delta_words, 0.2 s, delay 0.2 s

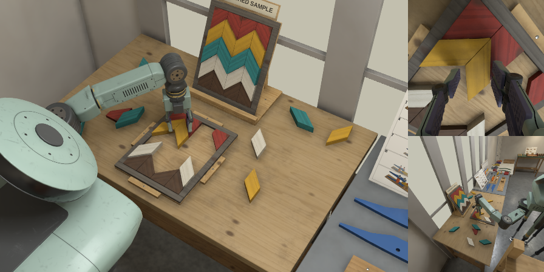R -124 1272 1198, 0 100 0, 99 0 15, 49. Base. Camera 2177, -3 74 67, 100 3 0

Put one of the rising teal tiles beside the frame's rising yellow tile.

R left 69 up 12 away 29 cw 28 open 6 B500500500
